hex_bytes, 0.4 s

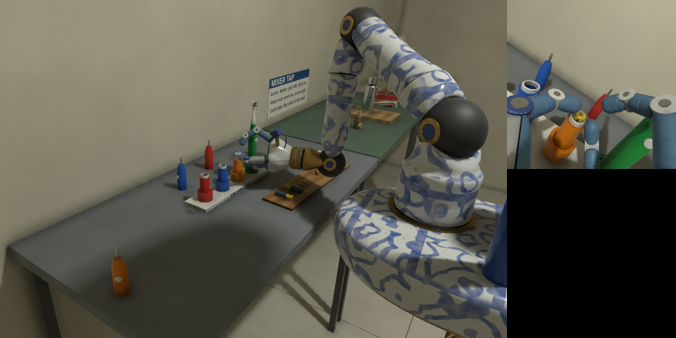R -28 377 954, -95 1 30, 30 0 95, 26, tips 0 -21 133, 18 11 132, -18 11 132. Base. Camera 1274, 1 41 91, 100 -4 0

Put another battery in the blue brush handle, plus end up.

8B07FE7F7800800800D0F8007E67FE80E8067FF7F08017FF800800800
